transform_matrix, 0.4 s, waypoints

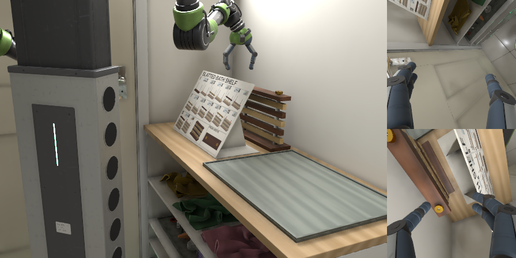R 586 -332 306, 1 -1 -100, -34 94 -1, 79, tips 0 -49 145, 12 47 146, -12 47 146. L 237 193 118, 75 -13 -64, -63 11 -77, 126, tips 0 75 145, 12 -74 147, -12 -74 147. Base. Camera -929 -583 475, 92 27 -28, 29 -96 2
right matrix: -0.940 -0.341 0.011 0.586 -0.341 0.940 -0.006 -0.332 -0.008 -0.010 -1.000 0.306; gripper: 0.079; thumb: 0.000 -0.049 0.145; index: 0.012 0.047 0.146; middle: -0.012 0.047 0.146
left matrix: -0.172 -0.633 0.755 0.237 -0.985 0.108 -0.133 0.193 0.003 -0.766 -0.642 0.118; gripper: 0.126; thumb: 0.000 0.075 0.145; index: 0.012 -0.074 0.147; middle: -0.012 -0.074 0.147
base: 0.000 0.000 0.000

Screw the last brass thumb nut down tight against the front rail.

right matrix: -0.940 -0.341 0.001 0.530 -0.341 0.940 -0.004 -0.309 0.000 -0.004 -1.000 0.312; gripper: 0.080; index: 0.012 0.048 0.146; middle: -0.012 0.048 0.146
left matrix: -0.169 -0.635 0.754 0.237 -0.986 0.112 -0.127 0.193 -0.004 -0.764 -0.645 0.118
base: 0.000 0.000 0.001
